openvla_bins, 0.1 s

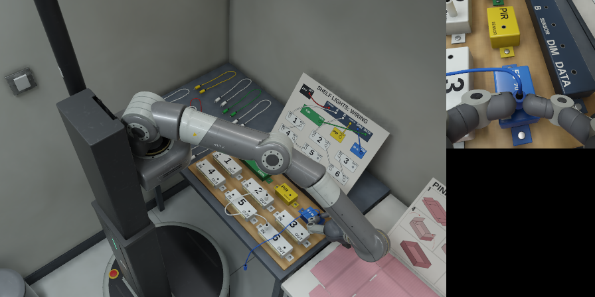R 338 239 1494, -35 -15 93, 90 -34 28, 6, tips 0 -17 159, 30 95 177, 0 12 161, -30 94 176. Base. Camera 2187, 0 -64 -76

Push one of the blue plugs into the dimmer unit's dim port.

128 129 129 128 128 128 0 128 128 128 128 128 128 128 128 128 128 128 128 128 128 128
